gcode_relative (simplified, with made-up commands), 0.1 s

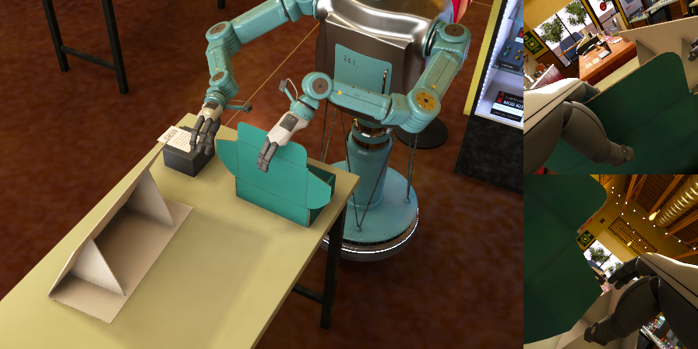R 724 -175 188, 71 21 -68, 65 20 74, 76, tips 15 1 125, 21 92 126, 4 92 125. L 690 23 231, 19 -19 -96, -98 -7 -18, 62, tips 15 -8 125, 21 -85 125, 4 -86 125. Base. Camera 1690 704 1385, -58 -41 -71, -57 82 -1

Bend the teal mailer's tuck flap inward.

T1 G91 G1 X0.0 Y0.0 Z0.0 A0.0 B0.0 C0.0 S68.0
T1 M100 (thumb) 0.0 2.0 0.0
T1 M100 (index) 0.0 -2.1 0.0
T1 M100 (middle) 0.0 -2.4 0.0
T2 G91 G1 X4.4 Y0.6 Z-4.0 A-0.1 B0.2 C-0.2 S63.1
